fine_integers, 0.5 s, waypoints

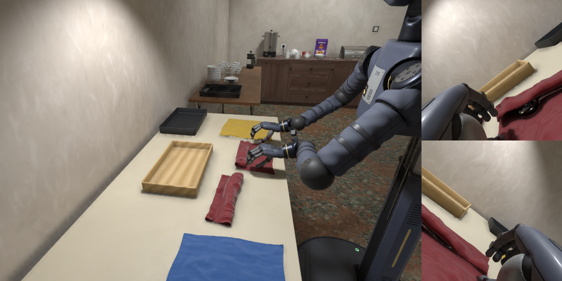R 521 -219 839, 58 8 -81, 80 11 58, 29, tips 15 25 124, 21 69 125, 4 68 125, -13 69 122, -28 71 109. L 492 19 840, 58 8 -81, -80 -10 -59, 29, tips 15 -24 125, 21 -69 125, 4 -69 125, -13 -69 122, -28 -71 109. Base. Camera 375 970 1409, 29 -85 -44, -95 -32 -1
52064,-21870,83943,17487,19993,6445,2899,1522,2451,12424,2115,6853,12533,443,6848,12487,-1279,6919,12188,-2785,7107,10930,49198,1868,84012,-19645,17247,-5557,2927,1546,-2447,12478,2110,-6859,12522,411,-6888,12536,-1296,-6947,12198,-2784,-7115,10930,0,0,0

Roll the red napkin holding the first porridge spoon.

46821,-22084,84549,20545,23456,408,5879,1522,951,12424,2115,8353,12533,443,8348,12488,-1280,8440,12198,-2781,8565,10955,44578,1071,84566,-23438,20556,-329,5902,1546,-947,12478,2110,-8360,12522,411,-8388,12536,-1198,-8413,12207,-2719,-8620,10941,-2,0,1
